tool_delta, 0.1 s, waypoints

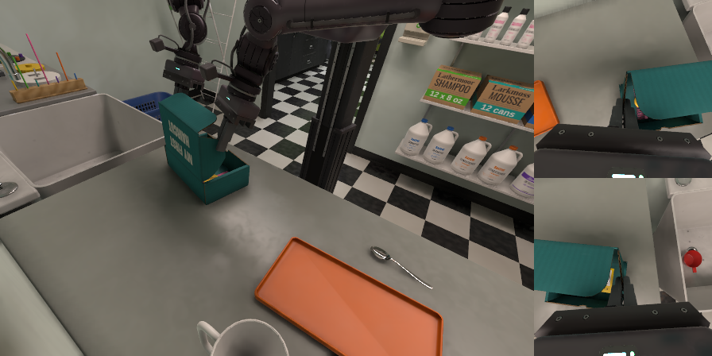R -222 308 662, -23 92 -31, -80 1 60, 2. L -79 308 500, -34 92 -19, -49 0 87, 2. Base. Camera 475, 6 62 78, 100 -9 0

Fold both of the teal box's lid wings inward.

R494490501491507519498 L494511501509506480499 B500499500
